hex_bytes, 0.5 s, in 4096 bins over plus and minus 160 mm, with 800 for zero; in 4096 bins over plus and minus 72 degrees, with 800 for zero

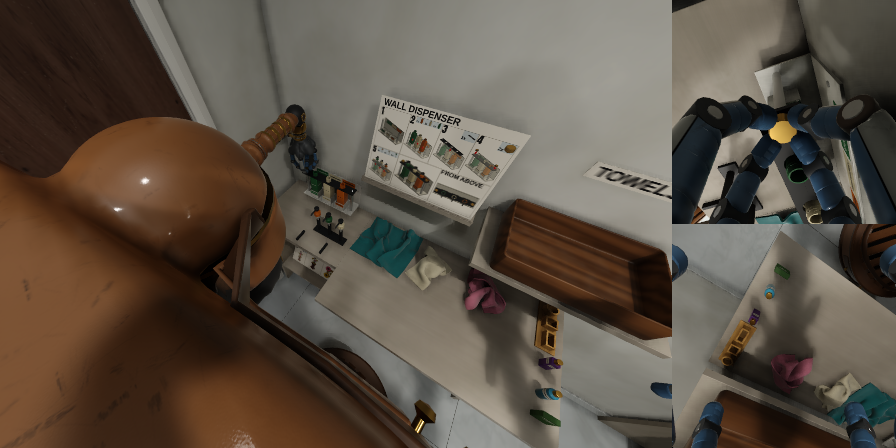R 640 477 -79, 0 100 0, -70 0 71, 195, tips 0 -110 179, 109 0 179, 0 109 179, -109 0 179. L -154 754 920, 5 100 6, 9 -6 99, 19, tips 0 18 178, 19 -2 178, -3 -20 178, -19 2 178. Base. Head 45 53. Camera 946, 0 80 60, 100 0 0

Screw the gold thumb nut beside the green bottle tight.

8017FC8018008008000008008008008008008008008008008008008007FF7FE7FF80080682EFA180080080080680F80080E7F380C8007F1800800800800800800
